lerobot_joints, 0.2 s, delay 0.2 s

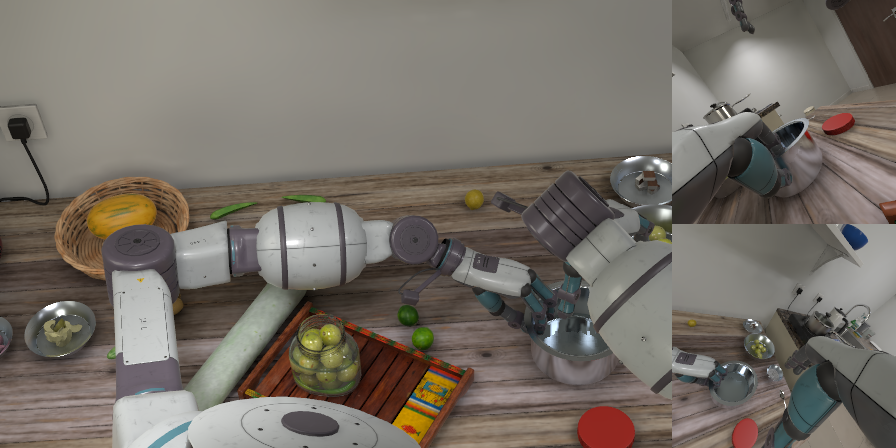R joints 136 29 -70 109 -110 103 -107, 711 9 363, 0 0 -100, 100 0 0, 119, tips 21 -14 152, 30 130 154, 6 130 155. L joints 108 62 -82 101 124 -29 -49, 788 175 57, 21 -40 -89, -44 77 -46, 1, tips 22 -51 152, 30 -71 153, 6 -73 154. Torso joints 284. Camera -201 -544 1543, 45 54 -71, 70 -71 -10
{"right_j1.pos": 136.1, "right_j2.pos": 29.3, "right_j3.pos": -69.6, "right_j4.pos": 109.2, "right_j5.pos": -110.3, "right_j6.pos": 103.1, "right_j7.pos": -106.8, "right_grip.pos": 100, "right_thumb_x.pos": 21.3, "right_thumb_y.pos": -13.5, "right_thumb_z.pos": 151.9, "right_index_x.pos": 30.0, "right_index_y.pos": 129.6, "right_index_z.pos": 153.6, "right_middle_x.pos": 5.7, "right_middle_y.pos": 130.2, "right_middle_z.pos": 154.5, "left_j1.pos": 108.1, "left_j2.pos": 61.5, "left_j3.pos": -82.2, "left_j4.pos": 100.9, "left_j5.pos": 124.2, "left_j6.pos": -28.5, "left_j7.pos": -49.2, "left_grip.pos": 0, "left_thumb_x.pos": 22.1, "left_thumb_y.pos": -51.3, "left_thumb_z.pos": 152.2, "left_index_x.pos": 30.4, "left_index_y.pos": -71.3, "left_index_z.pos": 153.4, "left_middle_x.pos": 6.2, "left_middle_y.pos": -73.2, "left_middle_z.pos": 153.9, "t1.pos": 284.2}

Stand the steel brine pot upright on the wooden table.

{"right_j1.pos": 136.1, "right_j2.pos": 29.4, "right_j3.pos": -69.6, "right_j4.pos": 109.2, "right_j5.pos": -110.3, "right_j6.pos": 103.1, "right_j7.pos": -106.8, "right_grip.pos": 100, "right_thumb_x.pos": 21.2, "right_thumb_y.pos": -13.5, "right_thumb_z.pos": 151.9, "right_index_x.pos": 30.0, "right_index_y.pos": 129.5, "right_index_z.pos": 153.6, "right_middle_x.pos": 5.7, "right_middle_y.pos": 130.2, "right_middle_z.pos": 154.5, "left_j1.pos": 107.7, "left_j2.pos": 61.5, "left_j3.pos": -81.9, "left_j4.pos": 100.9, "left_j5.pos": 124.6, "left_j6.pos": -28.4, "left_j7.pos": -49.5, "left_grip.pos": 4, "left_thumb_x.pos": 22.0, "left_thumb_y.pos": -49.1, "left_thumb_z.pos": 152.4, "left_index_x.pos": 30.5, "left_index_y.pos": -73.9, "left_index_z.pos": 153.8, "left_middle_x.pos": 6.3, "left_middle_y.pos": -74.1, "left_middle_z.pos": 153.9, "t1.pos": 284.2}
